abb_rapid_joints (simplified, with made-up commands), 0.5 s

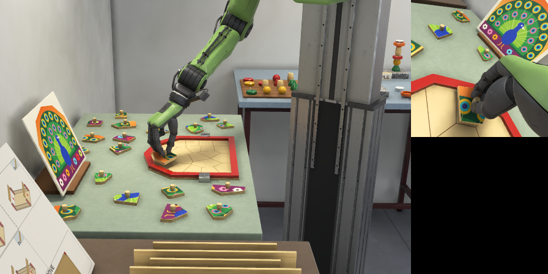R joints -32 30 101 -37 52, 301 -347 830, 4 7 -100, 89 -46 0, 4, tips 16 37 124, 24 57 126, 6 55 125, -10 42 58. Torso joints 876. Base. Camera 1446 609 1404, -77 -54 -34, -58 81 1
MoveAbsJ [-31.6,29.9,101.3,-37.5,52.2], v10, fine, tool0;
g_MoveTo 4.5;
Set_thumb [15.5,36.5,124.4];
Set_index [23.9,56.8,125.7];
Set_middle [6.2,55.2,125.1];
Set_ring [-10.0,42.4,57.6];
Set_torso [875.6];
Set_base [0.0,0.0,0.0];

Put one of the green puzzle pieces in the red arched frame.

MoveAbsJ [-31.4,29.6,98.1,-33.4,56.3], v40, fine, tool0;
g_MoveTo 0.0;
Set_thumb [17.1,43.6,122.3];
Set_index [22.7,52.3,124.5];
Set_middle [6.0,53.2,124.6];
Set_ring [-10.0,42.3,57.9];
Set_base [0.1,0.0,0.0];
